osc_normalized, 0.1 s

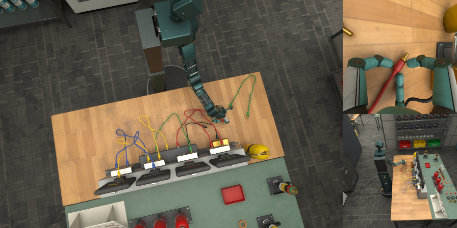R 303 -493 10, 30 -52 -80, -55 -78 30, 34, tips 0 -26 136, 22 13 136, -22 13 136. Base. Camera -122 -563 1482, 3 14 -99, 98 -22 0

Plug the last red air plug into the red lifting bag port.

[0.011, -0.003, -0.006, 0.001, 0.001, 0.092, 0.53, 0.000, 0.000, 0.000, 0.000, 0.000, 0.000, 0.000, 0.000, 0.000, 0.000, 0.000, 0.000]
